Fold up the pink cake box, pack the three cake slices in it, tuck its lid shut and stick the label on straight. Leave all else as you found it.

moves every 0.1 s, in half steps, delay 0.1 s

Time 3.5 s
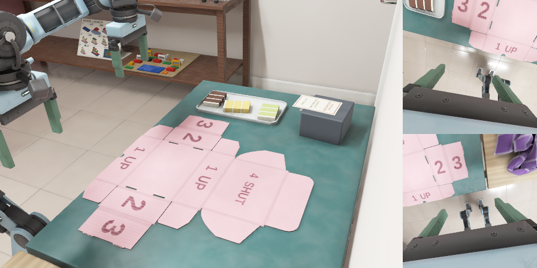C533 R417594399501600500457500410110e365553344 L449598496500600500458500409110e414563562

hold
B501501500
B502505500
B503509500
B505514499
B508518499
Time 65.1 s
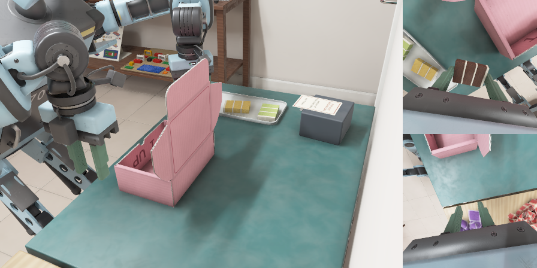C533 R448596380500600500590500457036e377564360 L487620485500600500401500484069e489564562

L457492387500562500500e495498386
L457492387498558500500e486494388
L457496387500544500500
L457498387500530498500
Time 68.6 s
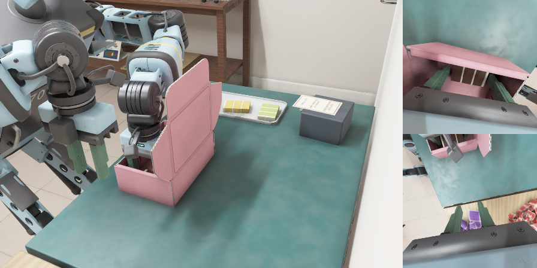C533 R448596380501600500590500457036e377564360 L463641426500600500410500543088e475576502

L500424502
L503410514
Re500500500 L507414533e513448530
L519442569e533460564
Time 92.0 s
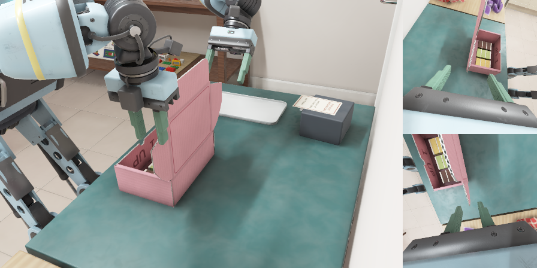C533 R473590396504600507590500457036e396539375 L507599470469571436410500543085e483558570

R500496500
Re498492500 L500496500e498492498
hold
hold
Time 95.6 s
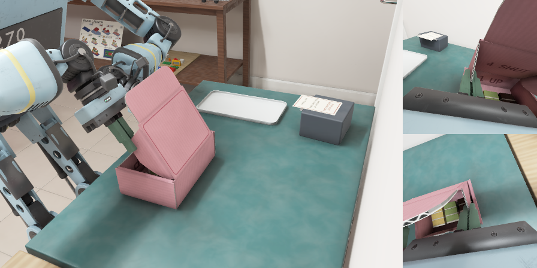C533 R459611418554579472451503413002e386559371 L483615460589522459459496409002e464595553

hold
hold
R500500500500500500500
hold
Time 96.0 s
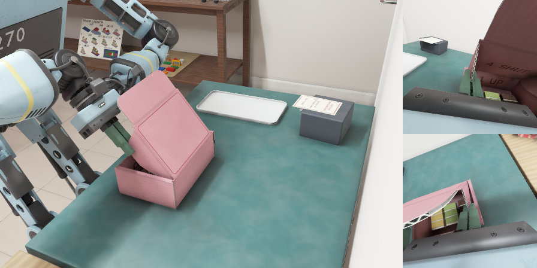C533 R458613419559575470450504413002e385561371 L482617460590514459459496409002e463597553

L500510500
hold
R500500500500500500500
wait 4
R500498502498500502540
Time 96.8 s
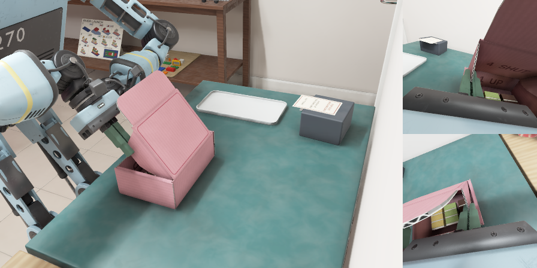C533 R458613419560575470450505413002e384562371 L482617460590514458459496409002e463597553

R502498502498498502540
R502498502498498502540
R502500500500500502540
R500500500500500500540
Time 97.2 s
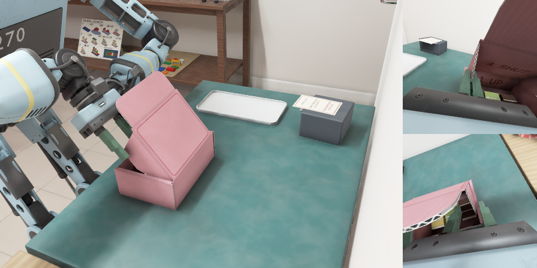C533 R458613419559575470451503413047e385561371 L482617460590514458458496409002e463597553

R500500500500500500540
R500500500500500500540 L500510502503498503500
R500500500500500500527
hold
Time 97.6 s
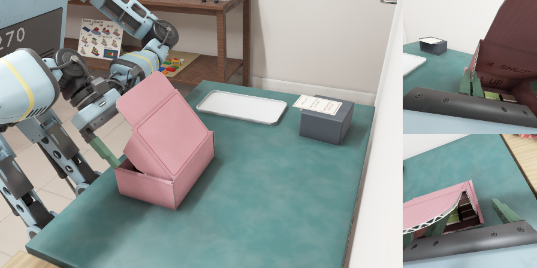C533 R458613419559575470451503413105e385561371 L482617460590514458459496409002e463597553

hold
R498498500
R494490501
R484470501499492504500
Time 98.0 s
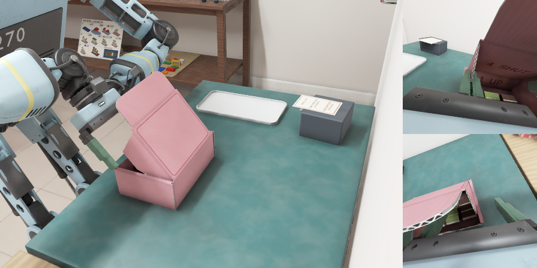C533 R458613419559575470451503413110e385561371 L482617460590513459459496409002e463597552

R467444501496480509500
R462426502493462516500e464434469
R466422501492444526500
R485424505489432533500
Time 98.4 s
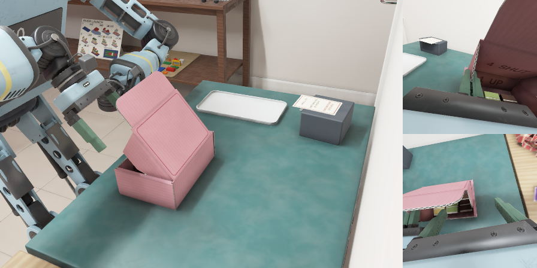C533 R451600420557580479471496404110e380553367 L482617460590513459459496409002e463597552

R512430516487426536500
R536434525488424538500
R550438530488424538500
R561452536487428536500
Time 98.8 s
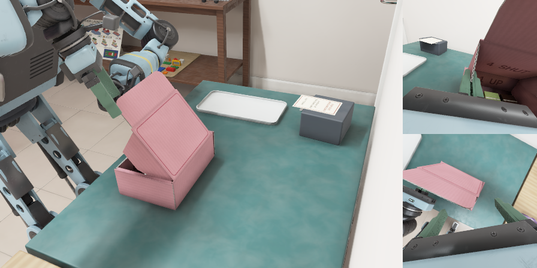C533 R454584423539592498528486405110e380537366 L482617460590513459459496409002e463597552

R576472538487428534500
R585492541488432531500e604484581
R584506537490442527500e598488591
R579516534491448525500
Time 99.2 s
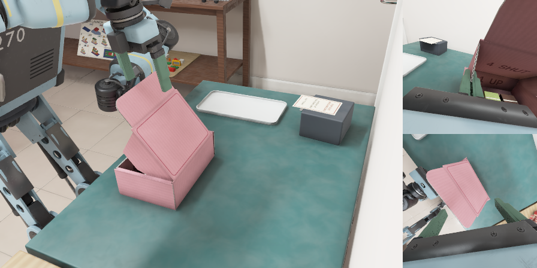C533 R471579432513599503575492434110e401531380 L482617460590513459459496409002e463597552

R552536530495460522500
R518562525500474520500
R495576515507488523500
R484582512512496528500
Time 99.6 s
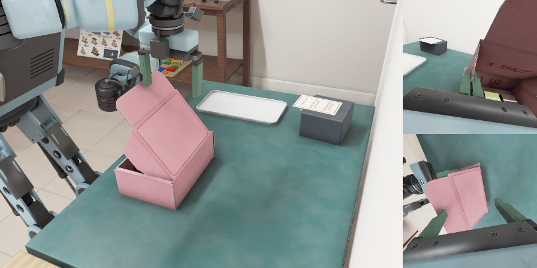C533 R479589439494600503590507456110e416534397 L482617460590513458459496409002e463597552

R487582507516500533500
R498578500516500533500 L502506502
R505564497512502526500
R507548494508502517500
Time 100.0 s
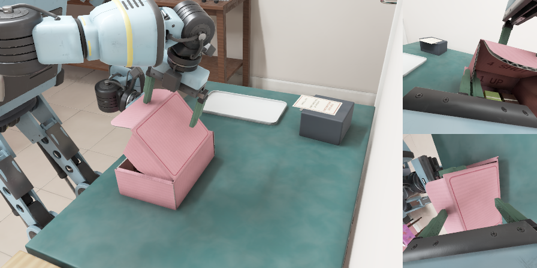C533 R477602440471595514585532460110e421546407 L482617460590513459459497409002e462597552

R507528494504502507500
R505516495
hold
hold
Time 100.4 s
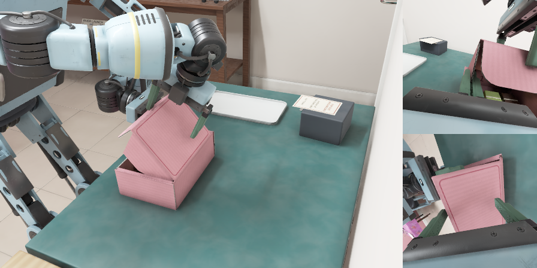C533 R478608440461590519581543461110e424551415 L482618460590513458459497409002e462597552

R503508497497500497465
hold
hold
hold
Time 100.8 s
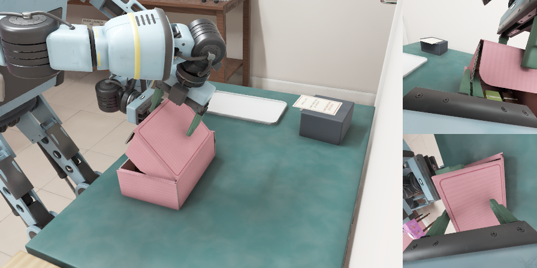C533 R477608440461590519582543462082e424551414 L482618460590514459459498409002e463597552

hold
hold
L502500500500500500500
hold
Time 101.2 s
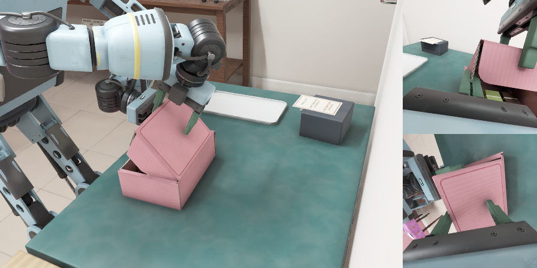C533 R477608440462590519582543462076e424551414 L483618460590514460460498409002e463597552

L500500500
R503504495
L500500500500500500500
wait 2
R503504495498502498500
R503504495498502498497 L500500500500500500524
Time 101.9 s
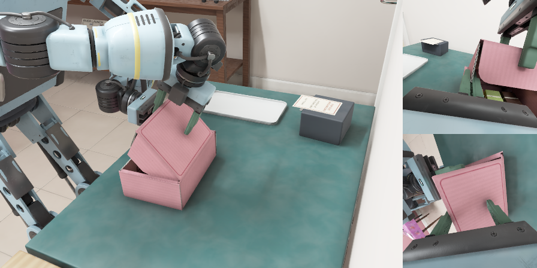C533 R478608440462591519582542462076e423551414 L483618460591514460460499408002e462597552

L498502500498500502500
L494502499497502505500
R500506498497502497500 L484500501499500504500
L470496505501494504500
